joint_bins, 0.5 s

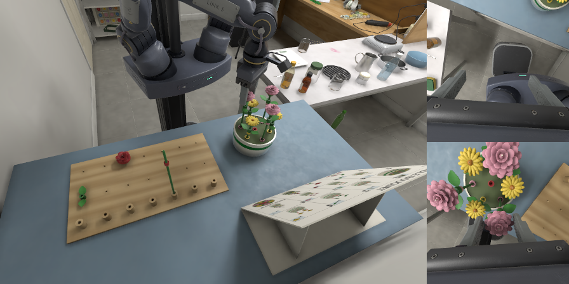R joints -12 43 21 80 -31 72 23, 501 -27 221, -1 4 -100, 34 -94 -4, 51. L joints -32 -8 -6 110 -19 87 28, 296 193 351, 0 0 -100, 0 -100 0, 110. Torso joints 575. Camera 863 -456 632, -49 41 -76, 59 81 6

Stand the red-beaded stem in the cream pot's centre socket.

127 128 128 128 128 128 129 152 128 128 128 128 128 128 128 255 128
